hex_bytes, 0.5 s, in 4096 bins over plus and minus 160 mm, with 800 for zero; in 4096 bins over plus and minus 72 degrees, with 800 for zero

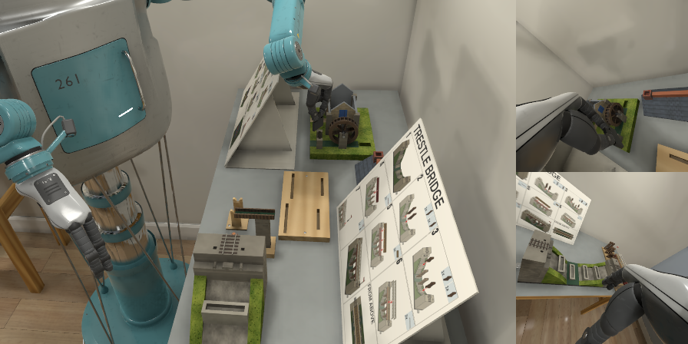R -298 530 476, 0 100 0, 69 0 -73, 96, tips 15 -12 123, 21 106 124, 4 106 125. L 122 595 947, 2 100 4, -68 4 -73, 2, tips 16 -35 124, 17 -59 125, 7 -45 62. Base. Camera 768, -3 63 77, 100 4 0

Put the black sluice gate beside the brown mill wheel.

8008008008008008000008008008008008008008008008006544E2AA57F47D341BFFF800800800800800800800800800800800800
